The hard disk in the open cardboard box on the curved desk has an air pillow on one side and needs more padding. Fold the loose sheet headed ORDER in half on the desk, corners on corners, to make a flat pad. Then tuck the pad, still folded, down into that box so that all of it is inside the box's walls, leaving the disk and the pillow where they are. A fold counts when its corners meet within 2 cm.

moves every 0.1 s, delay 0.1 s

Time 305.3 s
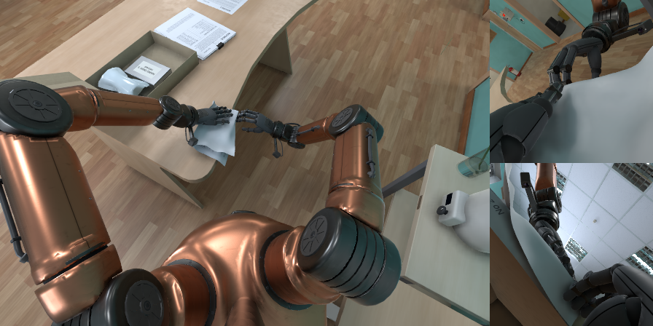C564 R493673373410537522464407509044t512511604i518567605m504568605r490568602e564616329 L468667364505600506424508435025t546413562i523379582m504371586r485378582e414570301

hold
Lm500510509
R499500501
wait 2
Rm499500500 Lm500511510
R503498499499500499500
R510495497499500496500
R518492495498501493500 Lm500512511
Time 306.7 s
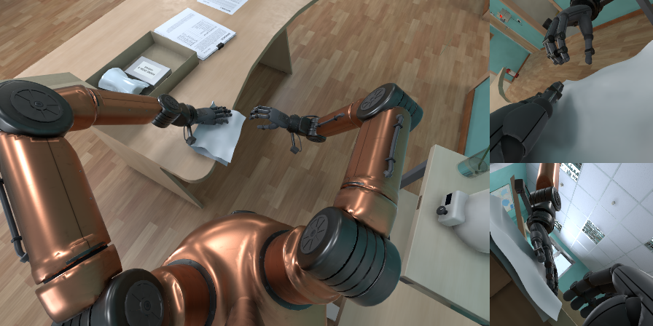C564 R508666372421557521445418515044t512511604i518567605m504568605r490568602e574598328 L466668365505600505423507437024t546413562i523380582m505372586r485378582e413571301

R522479513495503485500 L491488501499498500500
R517481515496503488500 L496479498500495499500m497509508
R511486511498502492500 L501476491501490499500m498502502
R505493506499501496500 L501479480502484499500m500492492
L499484472503480498500m501489490
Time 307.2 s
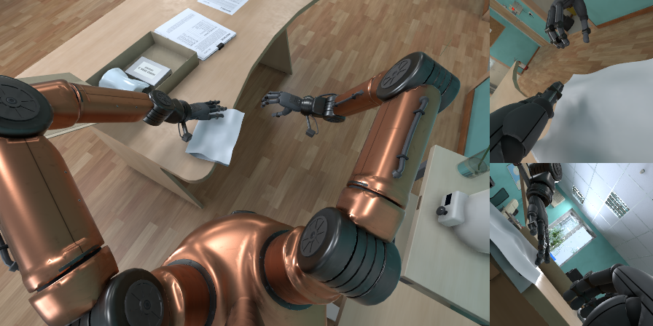C564 R518658378436574521430433523044t512511604i518567605m504568605r490568602e574578325 L464659362506600507430509429019t546413562i523380582m502382596r485378582e412564297

L498487469504477497500m501491491e486485479
L499489470504478498500e489490483
R500499499 L500490474503481498500e494492488
L501492482502485498500e497494494
L500497491e499498498
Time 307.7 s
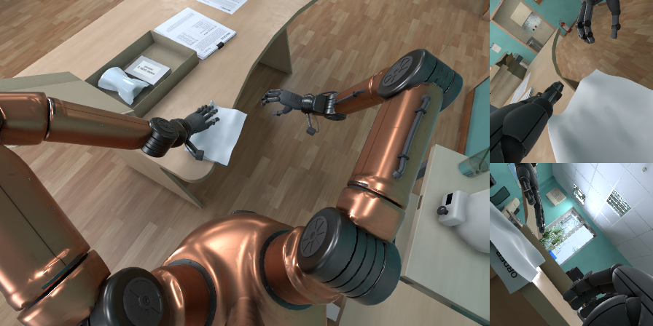C564 R518656378436574521429433523044t512511604i518567605m504568605r490568602e574576325 L464651348506599516463517409025t546413562i523380582m503371586r485378582e406555288

Le500499500
hold
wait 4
R501500499
hold
hold
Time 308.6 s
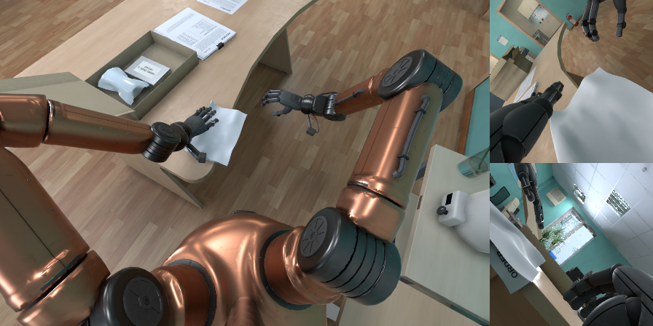C564 R518657378436574521429433523044t512511604i518567605m504568605r490568602e574576325 L464651346506598516467517407025t546413562i523380582m503371586r485378582e406555287

hold
L508502495501490500500
L517505490501478500500
L525507489501471500500
L528508489501467500500e542520535
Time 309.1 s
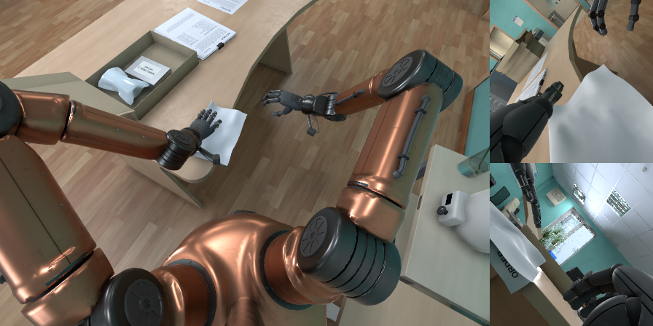C564 R518657378436574521429433523044t512511604i518567605m504568605r490568602e574576325 L468653344503598518487518403025t546413562i523380582m503371586r485378582e411556292

L528508491502464501500e549525536
L527509494502464501500
L526514499501465500500
L523519503500467500500
L515524503500476501500
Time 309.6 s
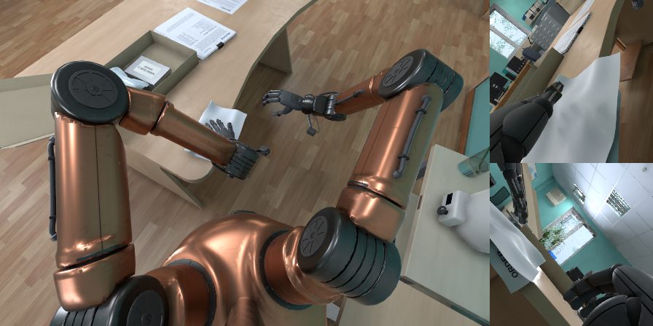C564 R518657378436574521429433523044t512511604i518567605m504568605r490568602e574576325 L482659341490598518549520415025t546413562i523380582m503371586r485378582e436569309

L508526502500487501500e521529509
L503524502e510523505
L500520501e505517503
L500512500
L499505499500501499500m501502502
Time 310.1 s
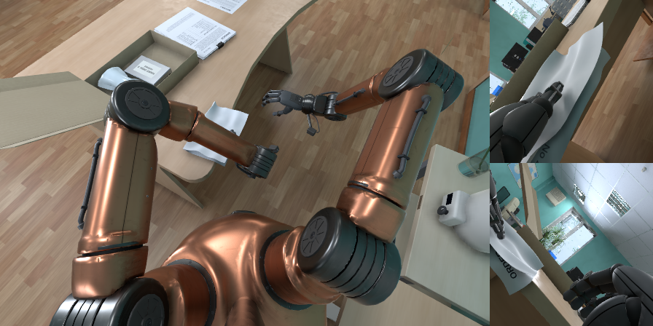C564 R518657378436574521429433523044t512511604i518567605m504568605r490568602e574576325 L485670343486598516563522425026t546413562i523379581m503369583r485377581e448582313

L491503498499508499500m501503504
L483502497499516499500m501504505r500502502
L477502496499521499500i499502502
L474502496498523499500m501505506r500503503
L473502497498524499500i499502502
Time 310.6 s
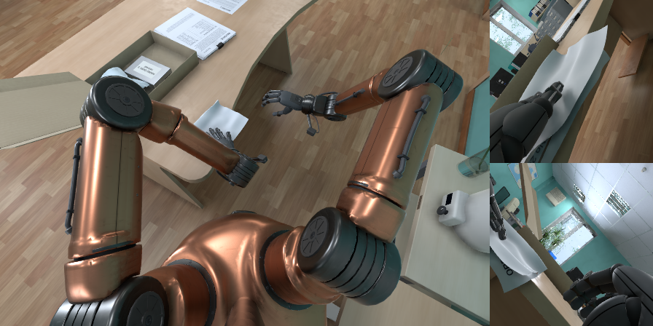C564 R518657378436574521430433523044t512511604i518567605m504568605r490568602e574576325 L478671342490597521543523413026t546413562i523379580m504369583r486377581e441579312

L473503498498524499500i499502502m500505506e458486486
L473503499498523499500m500505506r499502502e457488483
L474503500497523499500m500506506r498502502
L476503502497524500500m499506507
L477503504497524500500
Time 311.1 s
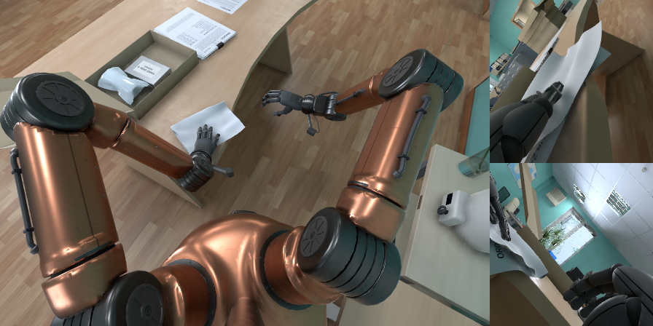C564 R518656378436574521429433523044t512511604i518567605m504568605r490568602e574576325 L465670342499597523502523403025t546413562i522380581m504370584r486378582e421571305

L477503505497523499500m500506507
L477503506497523500500i500502502m500507507
L478503508497524500500
L479503509497524500500m499507507
L480503511496523501500
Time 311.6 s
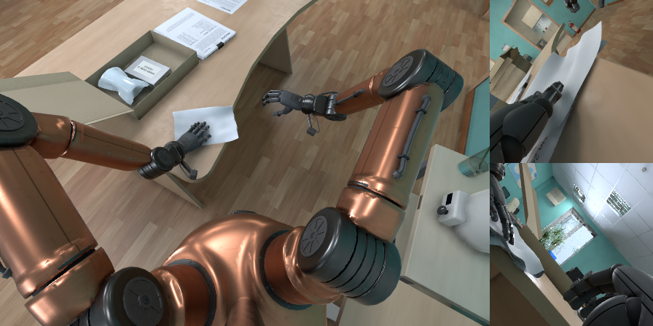C564 R518656378436574521430433523044t512511604i518567605m504568605r490568602e574576325 L455670346509597522460523411025t546413562i523380582m504370585r485379582e404567293

L482503512496523502500m499507507
L483503513496523502500i499501501
L483503514496523503500m499507508r500500501
L484503514496521503500i500500501e481548486
L487501513496518502500
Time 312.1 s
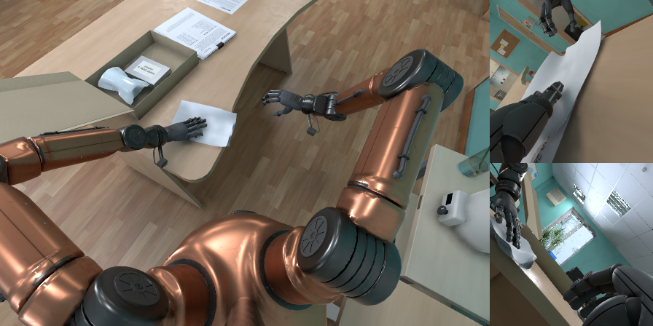C564 R518656378436574521429433523044t512511604i518567605m504568605r490568602e574576325 L447670353514598515429521433025t546413562i522380581m504370584r485379582e387583281

L493493507497510502500m498509509r500501500
L497483501r500499499
R500499500 L500474498499499502500i500500499r500499499
L503470496499495501500m500498498
L511474491500485500500m501494494r500500499
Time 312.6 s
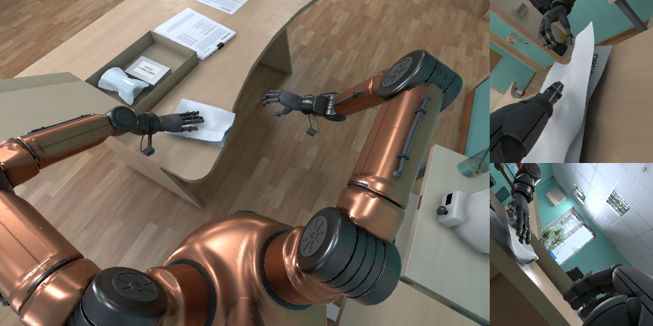C564 R518657378436574521429433523044t512511604i518567605m504568605r490568602e574576325 L444663356514598511419518445021t546413562i522380582m503378592r485378582e385588279

L520481486501476499500m501494494r500499498
L523486485501472498500m501496496e551422518
L522488488501471498500r500499499e561437520
L516492492502474499500r500498498e553459517
L513494495502479500500r500499498e541475513
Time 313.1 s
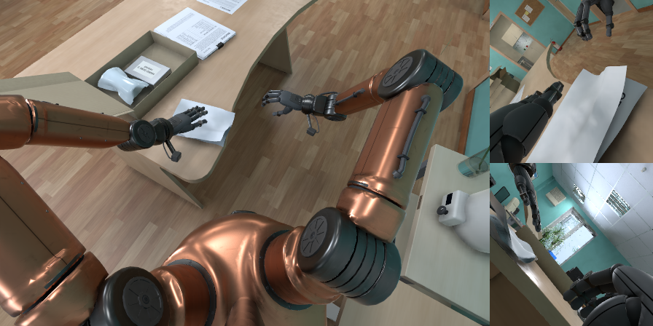C564 R518657378436574521430433523044t512511604i518567605m504568605r490568602e574576325 L454653349510598517453520414025t546413562i522380581m504371586r485379583e404553284

L508496497501487501500r500498498e524488507
L504499498r500500499e509496503
Lr500501500e502499501
Lr500501501
hold
hold
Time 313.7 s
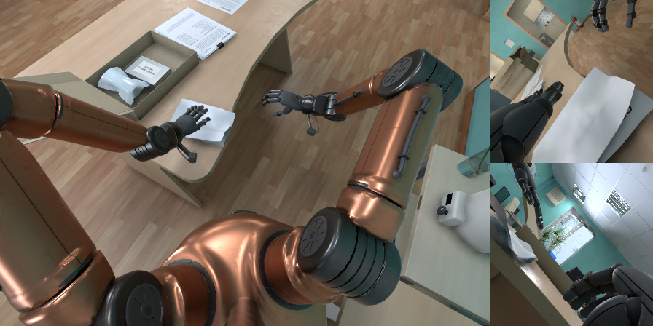C564 R518657378436574521429433523044t512511604i518567605m504568605r490568602e574576325 L457652348507598520467521408025t546413562i522380581m504371586r485378582e415547288

hold
L500499500
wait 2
L512500496500490499500
L523501493500478499500
L532502492500470500500
L536503494500465500500
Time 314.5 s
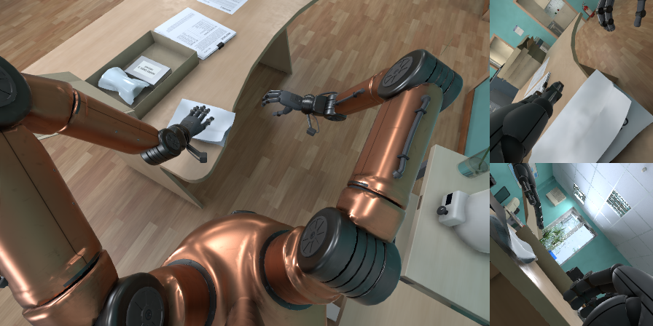C564 R518657378436574521429433523044t512511604i518567605m504568605r490568602e574576325 L462652347505598521482521404025t546413562i522380581m504371586r485378582e423545291

L536504496500463501500
L536503499500463501500
L536504503500463500500e556519513
L533508506499463500500e548527513
L527517508499468500500
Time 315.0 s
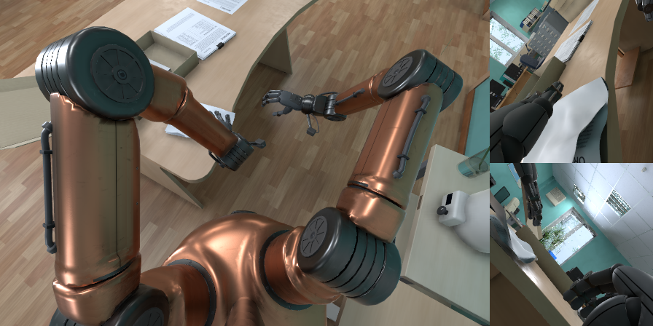C564 R518657378436574521429433523044t512511604i518567605m504568605r490568602e574576325 L481654346491598519546521414025t546413562i522380581m504371586r485378582e456550301

L520525508500476500500
L511527505500487500500
L503525501
L500522500
L500519500500500500500
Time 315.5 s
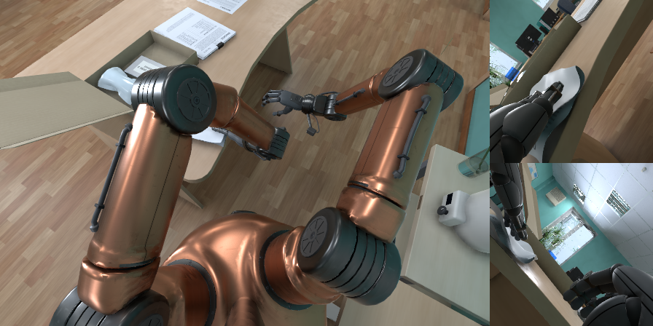C564 R518657378436574521429433523044t512511604i518567605m504568605r490568602e574576325 L489664349484598513574521436025t546413562i522380581m504371586r485378582e471566307

L499511500
L498505498500502500500
L494503494499508499500m500503503
L489502490499515499500i500501502m500504504
L485502488499520499500m500504505r500502503
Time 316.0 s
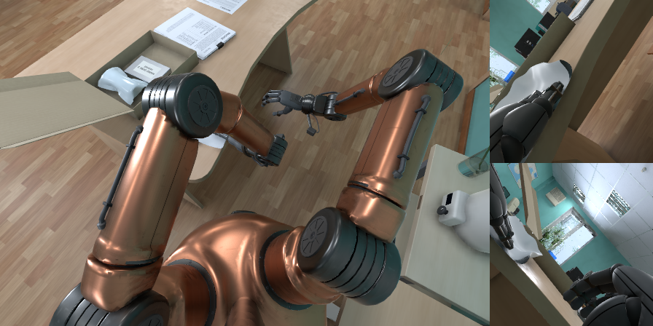C564 R518657378436574521430433523044t512511604i518567605m504568605r490568602e574576325 L489671349484597515571522433026t546413562i523379580m504369583r485377580e472569308

L483502487499522499500m499504505
L481502487499522499500m499505506r500503503
L480502488498522499500i499502502
L480502489498523499500m499505506
L480503490498523499500m499505506e466494501
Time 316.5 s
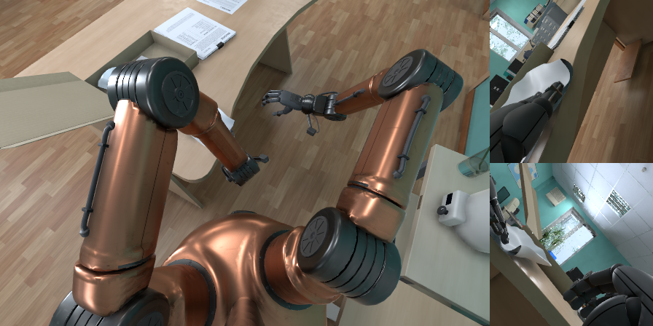C564 R518657378436574521430433523044t512511604i518567605m504568605r490568602e574576325 L480670343490597521539523411026t546413562i523379581m504370584r485378581e464561306

L480503491497522499500m499505506
L480502492497522499500m499506506
L481502493497522499500m499506507
L481502494497523499500
L482502495497523500500m500507507
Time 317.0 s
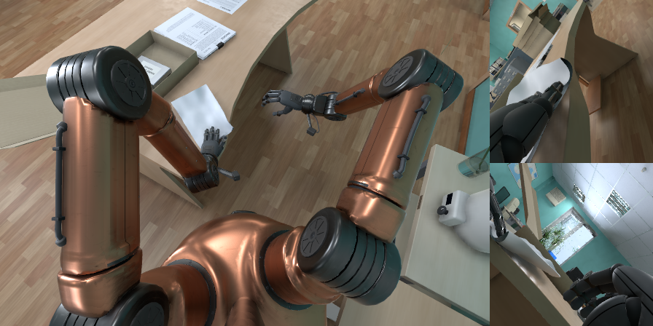C564 R518657378436574521429433523044t512511604i518567605m504568605r490568602e574576325 L471670339499597523499523403025t546413562i522380581m503370584r486378582e446558306

R499499498 L483502496497522500500
R497494489499500497500 L485502497496522500500m500507507
R495488478498500493500 L485502498496523500500m501507508
R491483467497499489500 L486502499497523501500m502508508
R487481461495500487500 L487502501497523501500
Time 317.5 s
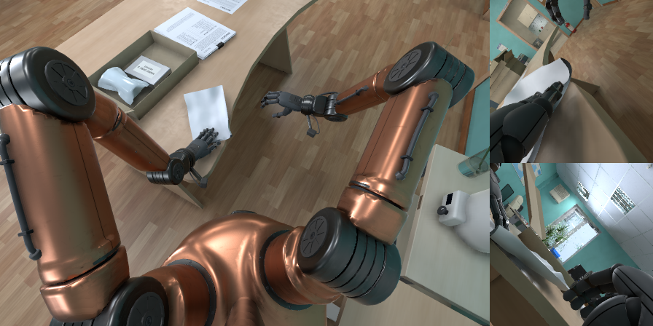C564 R517655374439576520427435524044t512511604i518567605m504568605r490568602e574570323 L464670339507598520463521410025t546413562i522380581m502370584r485379582e427557301

R482483460495500486500 L488502502496522501500m503508508
R476487460495500486500 L489503502496519502500i501500500m503508508
R470490463495500486500 L492503501497512502500
R467493466495499487500 Lm504508509
R471495470496499488500 Lm504509509r499500501
